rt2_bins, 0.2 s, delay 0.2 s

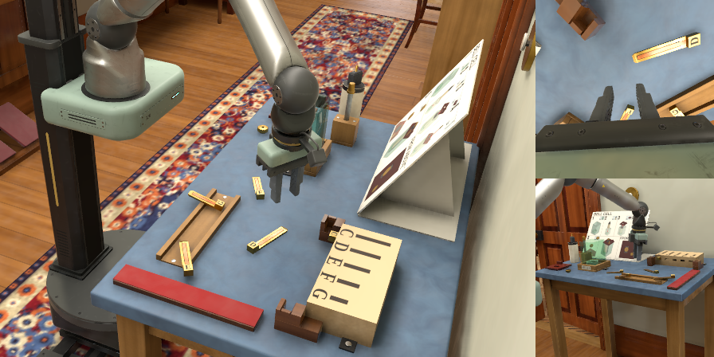R 573 -253 865, -3 12 -99, -59 -80 -8, 32. Camera 829 -1149 1493, -26 80 -54, 93 35 7

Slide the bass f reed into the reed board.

0 111 140 122 149 154 100 180
